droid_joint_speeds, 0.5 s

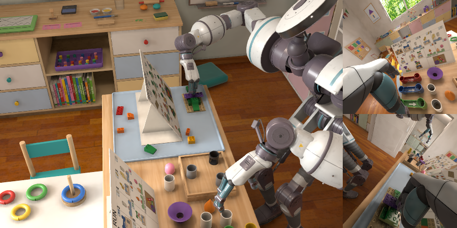R joints -43 55 66 133 -72 68 117, 316 -462 78, 0 0 -100, 40 92 0, 0, tips 29 54 100, 26 60 154, 9 55 93. L joints 106 70 -59 126 65 -84 53, 661 299 272, 0 0 -100, -100 0 0, 119, tips 22 14 152, 30 -130 154, 6 -130 154. Torso joints 364. Camera 1242 889 1255, -39 -67 -63, -85 52 -2

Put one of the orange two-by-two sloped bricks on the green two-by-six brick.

[0.01, 0.00, 0.01, 0.00, 0.01, 0.03, 0.00, 1.00, 0.000, 0.000, 0.000, 0.001, -0.003, 0.000, 0.000, 0.000, 0.000, 0.00, 0.00, 0.00, 0.00, 0.00, 0.00, 0.00, 0.00, 0.000, 0.000, 0.000, 0.000, 0.000, 0.000, 0.000, 0.000, 0.000, 0.002]
